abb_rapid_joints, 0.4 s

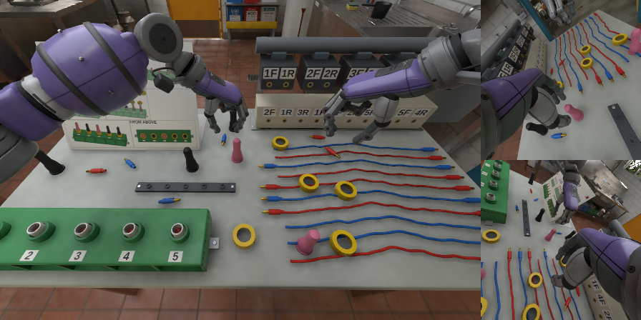R joints 110 73 -65 121 98 -68 -5, 451 -201 1003, 0 0 -100, 59 80 0, 32, tips 15 24 124, 24 71 125, 7 71 125, -10 40 66. L joints 106 34 -68 89 94 -70 -27, 547 34 937, -1 0 -100, -20 98 0, 32, tips 15 -23 125, 24 -70 125, 6 -70 125, -10 -40 66. Torso joints 369. Base. Head 0 50. Camera 182 0 1244, 64 0 -77, 0 -100 0
T_ROB_R: MoveAbsJ [110.3,72.6,-64.5,121.2,98.5,-68.2,-5.1], vmax, fine, tool0;
T_ROB_R: g_MoveTo 32.1;
T_ROB_R: Set_thumb [15.3,23.7,124.0];
T_ROB_R: Set_index [24.0,70.6,125.1];
T_ROB_R: Set_middle [6.6,70.8,125.4];
T_ROB_R: Set_ring [-9.8,40.3,66.1];
T_ROB_L: MoveAbsJ [106.3,33.7,-68.3,89.4,94.2,-70.2,-27.2], vmax, fine, tool0;
T_ROB_L: g_MoveTo 32.2;
T_ROB_L: Set_thumb [14.9,-23.2,124.5];
T_ROB_L: Set_index [23.6,-70.4,125.3];
T_ROB_L: Set_middle [6.2,-70.5,125.3];
T_ROB_L: Set_ring [-9.9,-40.1,65.7];
Set_torso [369.0];
Set_base [0.0,0.0,0.0];
Set_head [0.0,49.9];

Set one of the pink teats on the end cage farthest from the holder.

T_ROB_R: MoveAbsJ [110.3,72.6,-64.5,121.2,98.5,-68.1,-5.2], vmax, fine, tool0;
T_ROB_R: g_MoveTo 32.0;
T_ROB_R: Set_thumb [15.4,23.6,124.0];
T_ROB_R: Set_middle [6.6,71.4,125.4];
T_ROB_R: Set_ring [-9.8,40.4,66.1];
T_ROB_L: MoveAbsJ [105.3,27.6,-68.9,81.8,94.5,-70.4,-34.9], vmax, fine, tool0;
T_ROB_L: g_MoveTo 32.1;
T_ROB_L: Set_thumb [14.9,-23.4,124.5];
T_ROB_L: Set_index [23.6,-69.6,125.5];
T_ROB_L: Set_middle [6.9,-70.1,125.4];
T_ROB_L: Set_ring [-9.9,-39.6,65.8];
